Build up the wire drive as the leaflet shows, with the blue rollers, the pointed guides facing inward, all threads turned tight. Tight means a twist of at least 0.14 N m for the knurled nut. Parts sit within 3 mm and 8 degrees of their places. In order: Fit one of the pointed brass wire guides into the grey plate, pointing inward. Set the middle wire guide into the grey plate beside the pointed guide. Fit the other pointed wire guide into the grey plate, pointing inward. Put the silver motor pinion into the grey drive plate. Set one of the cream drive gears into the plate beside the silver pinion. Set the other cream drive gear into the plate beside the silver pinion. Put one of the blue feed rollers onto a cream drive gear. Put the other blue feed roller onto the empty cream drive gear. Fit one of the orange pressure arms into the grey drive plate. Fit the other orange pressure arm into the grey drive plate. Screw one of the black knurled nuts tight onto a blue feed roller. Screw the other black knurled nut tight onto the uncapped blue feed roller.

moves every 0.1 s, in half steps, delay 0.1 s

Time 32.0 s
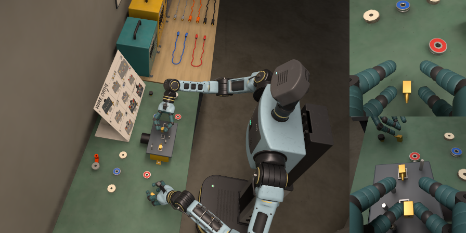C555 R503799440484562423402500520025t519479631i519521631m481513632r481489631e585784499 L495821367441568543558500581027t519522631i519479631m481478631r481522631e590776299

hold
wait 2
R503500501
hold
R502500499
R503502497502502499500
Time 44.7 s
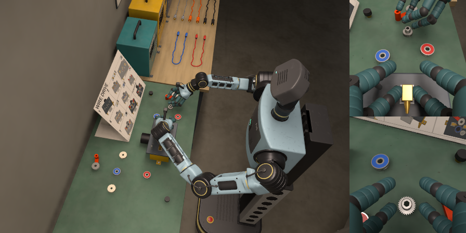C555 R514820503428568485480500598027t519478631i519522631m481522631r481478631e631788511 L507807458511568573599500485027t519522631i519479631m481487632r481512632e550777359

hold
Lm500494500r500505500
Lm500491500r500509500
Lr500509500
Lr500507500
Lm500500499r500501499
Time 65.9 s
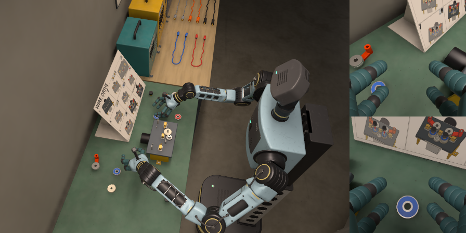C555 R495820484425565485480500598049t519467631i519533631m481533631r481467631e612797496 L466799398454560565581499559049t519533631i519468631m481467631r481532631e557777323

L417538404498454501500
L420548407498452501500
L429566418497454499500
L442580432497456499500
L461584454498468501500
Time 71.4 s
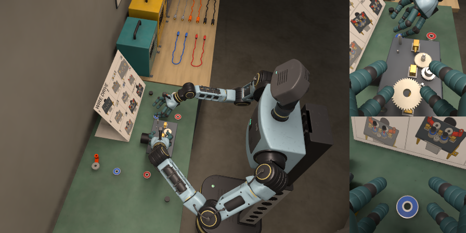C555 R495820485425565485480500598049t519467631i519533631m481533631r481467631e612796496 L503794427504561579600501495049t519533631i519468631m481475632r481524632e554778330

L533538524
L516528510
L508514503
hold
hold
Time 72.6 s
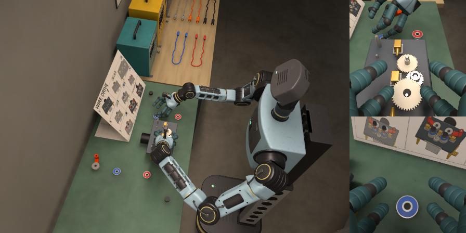C555 R495820485425565485480500598049t519467631i519533631m481533631r481467631e612796496 L508802432512560579599500485049t519533631i519468631m481475632r481524632e555781334

L502528499
L502528499
L502528499e501502502
L502524499
hold
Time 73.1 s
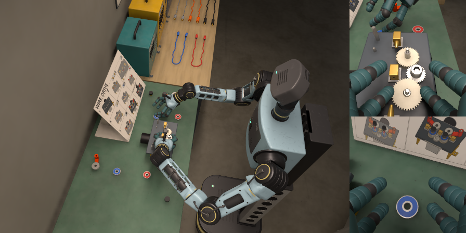C555 R495820485425565485480500598049t519467631i519533631m481533631r481467631e612796496 L508807432512560579599500484049t519533631i519468631m481475632r481524632e556782335

hold
hold
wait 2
Lm500493500r500507500
Lm500488500r500512500
Lm500488500r500512500
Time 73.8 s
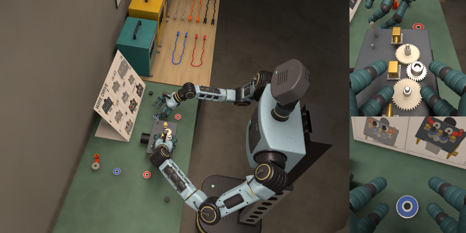C555 R495820485425565485480500598049t519467631i519533631m481533631r481467631e612797496 L508809432512560579599500485049t519533631i519468631m481473632r481526632e556782335

L504500498m500492500r500513500
Lm500501500
Lm500504500r500503500
Lm500505500r500495500
Lr500493500
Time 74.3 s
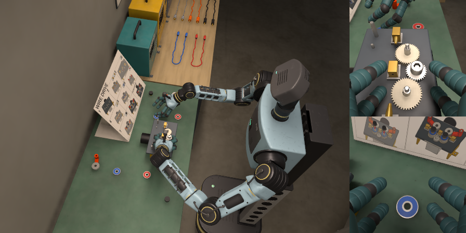C555 R495820485425564485480500598049t519467631i519533631m481533631r481467631e612797496 L508809432512560579599500485049t519533631i519468631m481466632r481538632e556782335

hold
hold
hold
R492520497 L494476496500494500500m500499499r500499499
R487542495 L484452490500488500500
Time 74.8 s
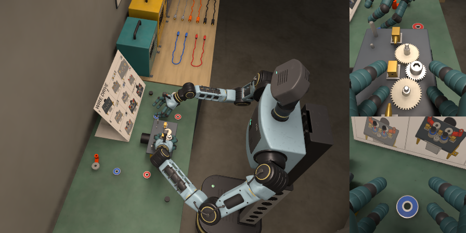C555 R495820485425564485480500598049t519467631i519533631m481533631r481467631e612796496 L508809432512560579599500485049t519533631i519468631m481468632r481533632e556782335

R484556494 L460436474500476500500
R489552494 L435438459502464499500
R494536496 L413450445503456501500
R499518498 L401466437503452501500
L395482434503450501500
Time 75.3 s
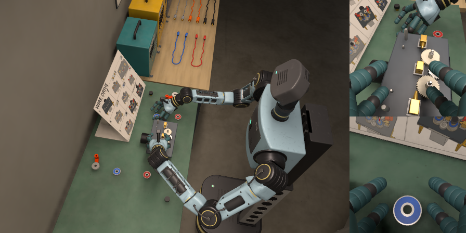C555 R492830484425564485480500598049t519467631i519533631m481533631r481467631e610797494 L496798425496560580600500506049t519533631i519468631m481467631r481532631e555779331

L393492434503450501500
L390500434501450502500
L392508433501450502500
L393516434501448502500
L396526435501448502500
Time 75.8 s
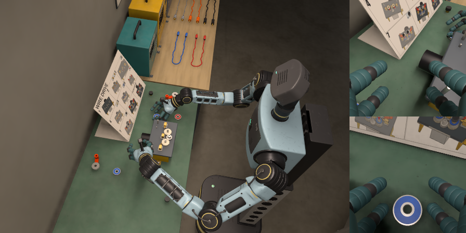C555 R492830484425565485480500598049t519467631i519533631m481533631r481467631e610797493 L471798410466559573591499543049t519533631i519468631m481467631r481532631e554776328

L399538438501448502500
L405552440501448502500
L419572449502450504500
L435586459500452504500
L460590474499464503500e503516531
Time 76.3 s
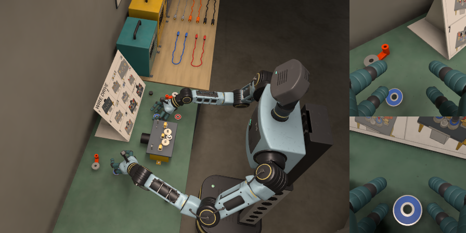C555 R492830484425565485480500598049t519467631i519533631m481533631r481467631e610797493 L453808399445558560573499569049t519533631i519468631m481467631r481532631e553777332

L480580485499476503500e502512528
L494554492
L501530497
hold
hold
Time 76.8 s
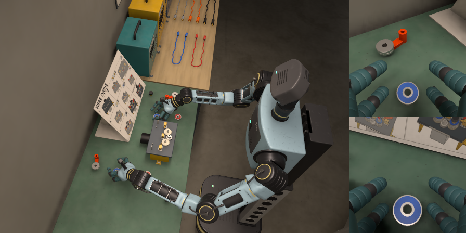C555 R492830484425565485480500598049t519467631i519533631m481533631r481467631e610797493 L449820396436557552563500578049t519533631i519468631m481467631r481532631e553779336

hold
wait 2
Rm500491500r500507500
Rm500490500r500510500
hold
hold
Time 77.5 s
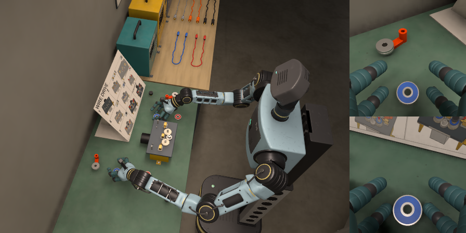C555 R492830484425565485480500598049t519467631i519533631m481526631r481473631e610797493 L449820396436557551563500578049t519533631i519468631m481467631r481532631e553779337

Rm500495500r500506500
Rm500493499r500509499
Rm500490499r500512498
Rm500488498r500514497
Rm500486497r500515496
Rm500484496r500516496
hold
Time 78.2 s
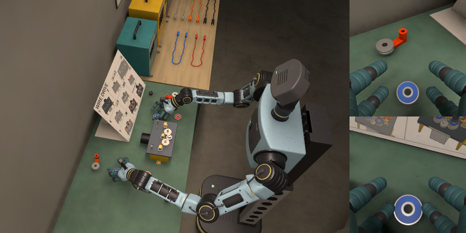C555 R492830484425565485480500598049t519467631i519533631m481525632r481476632e610797493 L449820396436557551563500578049t519533631i519468631m481467631r481532631e553779337

hold
hold
hold
R501500502
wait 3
R502472499501496502500
R503444497501492502500
R504418494501478502500e487478543
R507406490500466500500
R510402482500454500500
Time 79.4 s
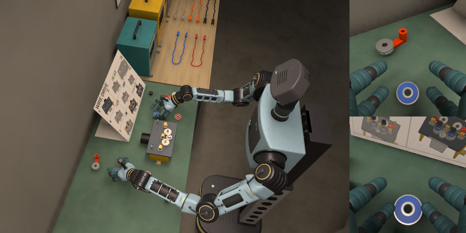C555 R492824484425564482476500597049t519467631i519533631m481525632r481476632e610796496 L448820396436557551563500578049t519533631i519468631m481467631r481532631e553779337

R513400474500450500500
R517406461500448500500
R521412451498448501500
R528424437498448501500
R532436426498448501500
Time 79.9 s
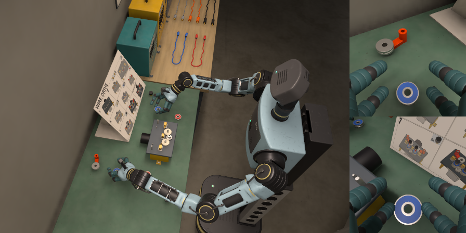C555 R495805478435565459446499584049t519467631i519533631m481525632r481476632e605789506 L448820396436557551563500578049t519533631i519468631m481467631r481532631e553780337

R537448417500448500500
R537460413500448500500
R540472409500446500500
R541484407500448500500
R540498409497448499500
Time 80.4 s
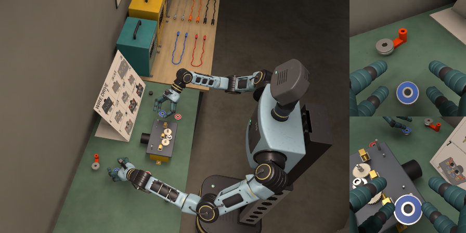C555 R503795459456565438418499557049t519467631i519533631m481525632r481476632e597786507 L449820396436557551563500578049t519533631i519468631m481467631r481532631e553780337

R536510415497452499500
R530526436497464499500
R521534455500476500500
R513528476
hold
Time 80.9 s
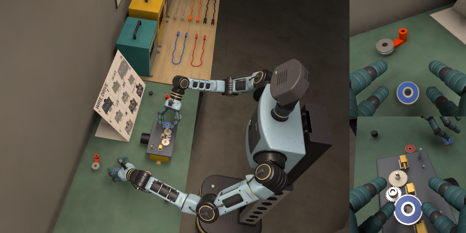C555 R509798446474564428406500534049t519467631i519533631m481525632r481476632e594787503 L448820396436557551563500578049t519533631i519468631m481467631r481532631e554780337

hold
hold
hold
R503506497
R504512494
R504520494
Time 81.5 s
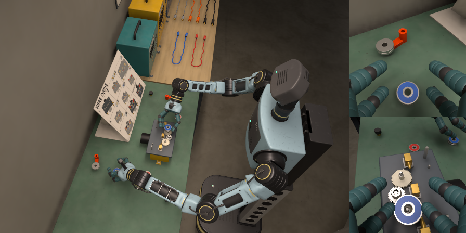C555 R510800444475564428405500532049t519467631i519533631m481525632r481476632e594787503 L449820396436557551563500578049t519533631i519468631m481467631r481532631e554780337

R503526497
R502528499
R502528499
R503520501
hold
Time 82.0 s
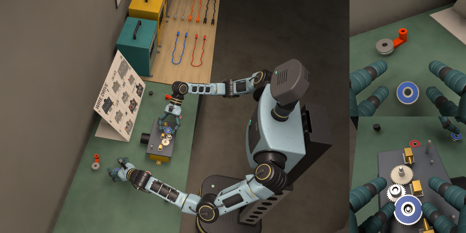C555 R510805444475564428405500532049t519467631i519533631m481525632r481476632e596789502 L449820396436557551563500578049t519533631i519468631m481467631r481532631e554780337

hold
hold
Rm500510500r500490500
Rm500512500r500488500
Rm500513500r500487500
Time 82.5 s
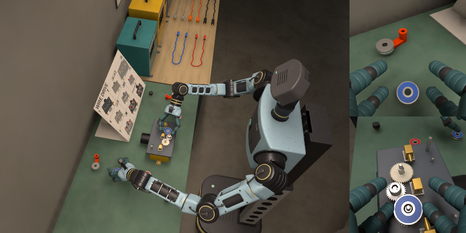C555 R510807444475564428405500532049t519467631i519533631m481528632r481473632e596789502 L449820396436557551563500578049t519533631i519468631m481467631r481532631e553780337

Rm500506499r500493499
Rm500499499r500501499
Rm500495499r500504499
hold
hold
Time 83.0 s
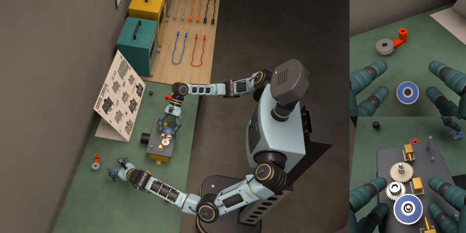C555 R510807444475564428405500532049t519467631i519533631m481533631r481467631e596789502 L449820396436557551563500578049t519533631i519468631m481467631r481532631e553780337

hold
R501482502504494498500t500503500i500496500m500496500r500504500 L496520506498498496500
R502466505507490497500t500507499i500490498m500490498r500510498 L490540511495498494500
R501458513515480495500t500503499i500496499m500495499r500504499 L488552512
R501464522522472494500t500499500i500501500m500502500r500498500 L492552510496500495500
R502472528528466494500i500504501 L496534506
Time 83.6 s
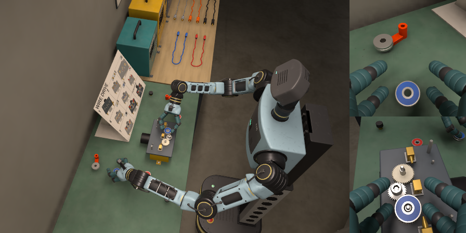C555 R510803444480567429404500528038t519472631i519526630m481526630r481474630e593787502 L447825397437560550562500578049t519533631i519468631m481467631r481532631e552779341

R502480534529462496500 L501518502
R504488538531460497500
R505496540530460497500
R505502540530460499500
R504506542529460502500
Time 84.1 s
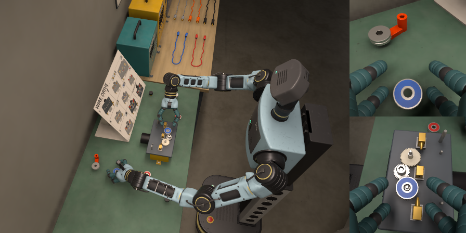C555 R510800453500582443400500499044t519469631i519530631m481530631r481470631e580776504 L446830398438561549562500578049t519533631i519468631m481467631r481532631e550778345

R504508542528460503500
R507510543528460505500e476462509
R507512545527458505500e481460515
R508514547526458508500e485466516
R509516549524458509500e491474515
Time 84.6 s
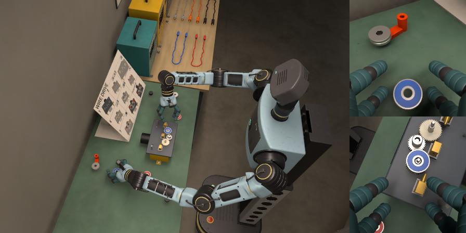C555 R511802461511591460404500473044t519469631i519530631m481530631r481470631e576771505 L446830398438561549562500578049t519533631i519468631m481467631r481532631e550778345

R508516547522458510500
R509518549519456509500
R509518549518456510500
R508520551516454510500
R509520553514454511500
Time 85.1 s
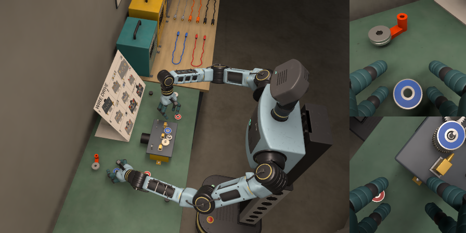C555 R512806471514596478416500445044t519469631i519530631m481530631r481470631e576767509 L446830398438561549562500578049t519533631i519468631m481467631r481532631e550778345

R509520553514454511500
R510520555512454512500
R508522556509452511500
R509522558509452509500
R507524558506452508500
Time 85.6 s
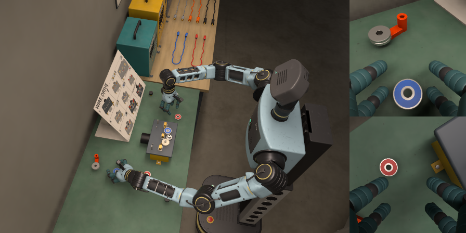C555 R514811484511599492442500419044t519469631i519530631m481530631r481470631e580765514 L446830398438561549562500578049t519533631i519468631m481467631r481532631e550778345

R507522558506452508500
R508522560504452509500
R508522560503452507500
R506522561503452507500
R504522562502452505500
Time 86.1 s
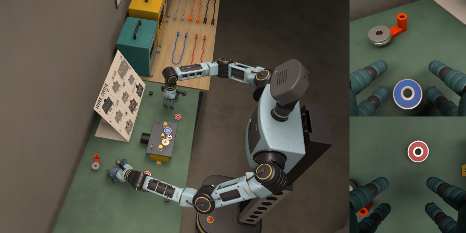C555 R514816495508600497469500405044t519469631i519530631m481530631r481470631e584764518 L446830398438561549562500578049t519533631i519468631m481467631r481532631e550778345

R503522560501452506500
R503522560501452506500
R504520562501452506500
R502518563501452506500
R502516563501452506500
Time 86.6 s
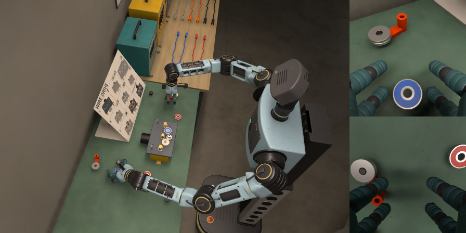C555 R515821510504600500507500400044t519469631i519530631m481530631r481470631e589762522 L446830398438561549562500578049t519533631i519468631m481467631r481532631e550778345

R501512561501454506500
R502508552500460504500
R501504541500468504500
R503500525501480502500
R503498512501490502500
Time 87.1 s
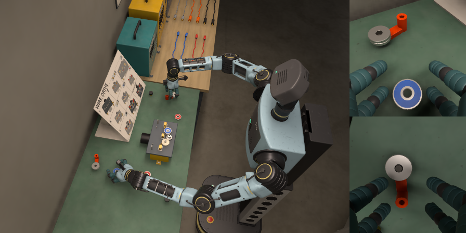C555 R514823520501600500533500406044t519469631i519530631m481530631r481470631e591761524 L446830398438561549562500578049t519533631i519468631m481467631r481532631e550778345

hold
R502498499
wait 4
R503498497
hold
hold
hold
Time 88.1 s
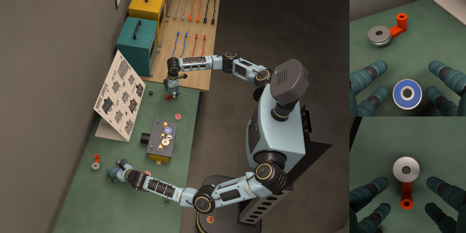C555 R514823522500600500537500407044t519469631i519530631m481530631r481470631e591760524 L446830398438561549562500578049t519533631i519468631m481467631r481532631e550778345

Lm500510500r500490500
hold
Lr500492500
Lm500505500r500495500
Lm500508500r500493500
Lm500511499r500490499
Lm500513498r500487498
Lm500515497r500485496
Lm500516496r500485496
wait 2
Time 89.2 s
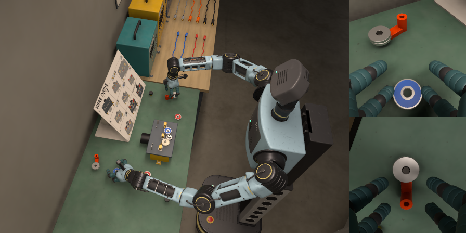C555 R514823522500600500537500407044t519469631i519530631m481530631r481470631e591760524 L446830398438561549562500578049t519533631i519468631m481475632r481525632e550778345

L510474502500504500500
L519448507500510500500
L539422517500520500500
L562410529500530500500
L584410539500538500500
L594414547500542500500
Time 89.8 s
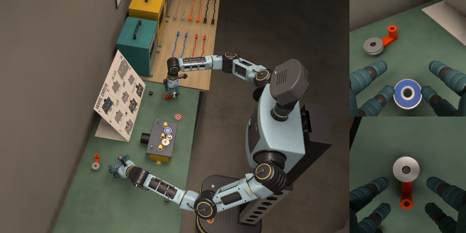C555 R514823522500600500537500407044t519469631i519530631m481530631r481470631e591760524 L451820401443561554569500573049t519533631i519468631m481475632r481525632e552779338

L603422552502544499500e510494458
L606426555502546499500
L609430556502546499500
L611434555502546499500
L612438557502546499500
